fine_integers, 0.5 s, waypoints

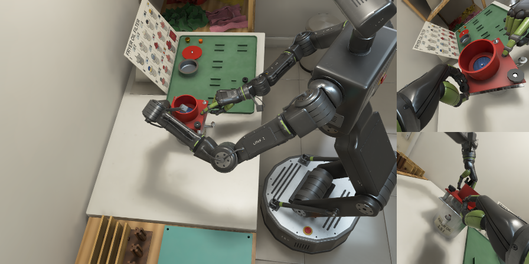R 443 211 875, 39 43 -82, 56 60 58, 0, tips 33 78 94, 29 110 121, 6 40 64, -10 38 58, -22 38 55. L 558 369 923, -1 0 -100, -65 76 1, 21, tips 15 -31 123, 24 -67 125, 6 -68 124, -10 -41 59, -22 -40 54. Base. Camera -161 921 2087, 41 -40 -82, -79 -61 -9
44337,21073,87478,10229,26136,8398,0,3308,7791,9412,2859,10984,12130,553,4042,6430,-996,3753,5849,-2226,3788,5455,55786,36921,92272,10873,-29342,-46,2125,1519,-3113,12336,2405,-6709,12459,616,-6766,12423,-964,-4086,5930,-2151,-4002,5402,0,0,0

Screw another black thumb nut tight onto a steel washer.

44363,20967,87073,10244,26196,8180,0,3370,7775,9416,2813,10318,12358,552,3973,6449,-999,3755,5912,-2206,3793,5448,55583,36659,92270,22076,-22182,-66,2194,1495,-3185,12329,2389,-6670,12465,654,-6810,12432,-973,-4085,5979,-2037,-4097,5392,11,-30,-1
